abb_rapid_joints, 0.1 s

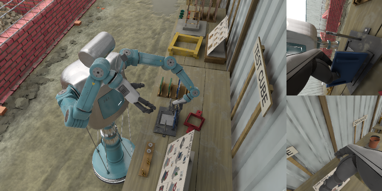R joints 117 21 -43 71 68 -106 96, 514 -114 760, 24 72 -65, 85 -48 -22, 96, tips 15 -12 123, 21 106 124, 4 106 125. L joints 77 47 -121 51 -26 84 -5, 411 339 111, 22 -53 -82, 90 44 -4, 0, tips 14 -35 124, 16 -55 125, 6 -45 63. Torso joints 439. Base. Camera 901 -579 1421, -45 51 -73, 77 64 -2
T_ROB_R: MoveAbsJ [116.9,21.0,-42.6,71.0,68.1,-105.9,96.0], vmax, fine, tool0;
T_ROB_R: g_MoveTo 96.0;
T_ROB_R: Set_thumb [15.0,-12.0,123.1];
T_ROB_R: Set_index [21.2,105.6,124.3];
T_ROB_R: Set_middle [4.0,106.3,125.3];
T_ROB_L: MoveAbsJ [76.8,47.3,-121.0,50.7,-25.9,84.0,-4.6], vmax, fine, tool0;
T_ROB_L: g_MoveTo 0.4;
T_ROB_L: Set_thumb [14.4,-34.7,123.8];
T_ROB_L: Set_index [16.2,-55.0,125.3];
T_ROB_L: Set_middle [6.5,-45.2,62.6];
Set_torso [438.7];
Set_base [0.0,0.0,0.0];

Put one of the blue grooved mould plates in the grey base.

T_ROB_R: MoveAbsJ [116.8,21.2,-42.5,71.3,68.2,-106.0,96.1], vmax, fine, tool0;
T_ROB_L: MoveAbsJ [77.4,48.0,-121.1,52.1,-26.1,83.2,-3.4], vmax, fine, tool0;
T_ROB_L: g_MoveTo 0.0;
T_ROB_L: Set_thumb [16.9,-63.5,111.0];
T_ROB_L: Set_index [22.5,-26.0,109.3];
T_ROB_L: Set_middle [6.5,-45.2,62.5];
Set_base [0.1,0.0,0.0];
